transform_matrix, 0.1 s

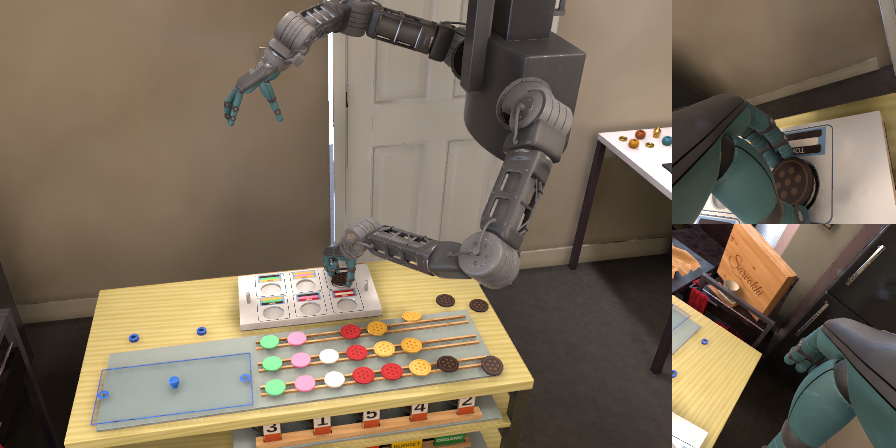R 637 -9 488, 0 0 -100, 100 0 0, 96, tips 15 -12 123, 21 106 124, 4 106 125, -13 107 122. L 441 60 39, 1 1 -100, -49 87 0, 46, tips 15 -16 124, 24 -76 125, 6 -77 125, -10 -41 61. Base. Camera 674 1425 1095, -13 -83 -54, -99 16 -1
right matrix: 0.001 1.000 0.000 0.637 1.000 -0.001 0.000 -0.009 0.000 0.000 -1.000 0.488; gripper: 0.096; thumb: 0.015 -0.012 0.123; index: 0.021 0.106 0.124; middle: 0.004 0.106 0.125; ring: -0.013 0.107 0.122
left matrix: -0.873 -0.488 0.009 0.441 -0.488 0.873 0.009 0.060 -0.012 0.003 -1.000 0.039; gripper: 0.046; thumb: 0.015 -0.016 0.124; index: 0.024 -0.076 0.125; middle: 0.006 -0.077 0.125; ring: -0.010 -0.041 0.061
base: 0.000 0.000 0.000

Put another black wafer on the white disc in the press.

left matrix: -0.873 -0.488 0.009 0.441 -0.488 0.873 0.009 0.060 -0.012 0.003 -1.000 0.043; gripper: 0.052; thumb: 0.015 -0.012 0.124; index: 0.024 -0.080 0.125; middle: 0.006 -0.081 0.125; ring: -0.010 -0.041 0.062
